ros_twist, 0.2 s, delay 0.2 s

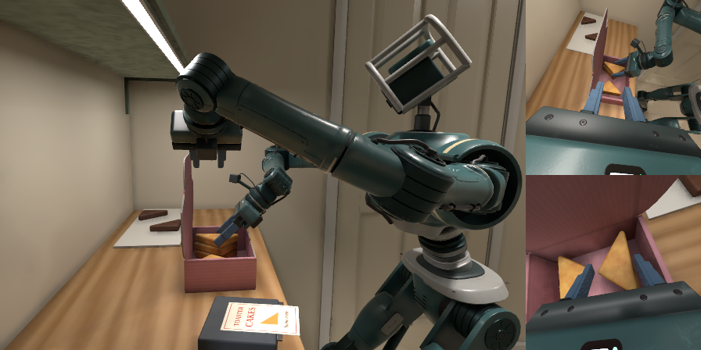R 541 -50 922, 71 -6 -71, -9 -100 0, 72. L 566 174 1148, 0 -80 -60, -100 0 -1, 34. Base. Camera 551 817 1224, -13 -98 -16, -99 13 2

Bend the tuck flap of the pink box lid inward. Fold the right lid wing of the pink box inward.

right_twist: {linear: {x: -0.021, y: -0.046, z: 0.121}, angular: {x: -0.05, y: 0.02, z: 0.29}}
right_gripper: {position: 0.069}
left_twist: {linear: {x: 0.000, y: 0.000, z: 0.000}, angular: {x: 0.00, y: 0.00, z: 0.00}}
left_gripper: {position: 0.034}
cmd_vel: {linear: {x: 0.000, y: 0.000}, angular: {z: 0.00}}
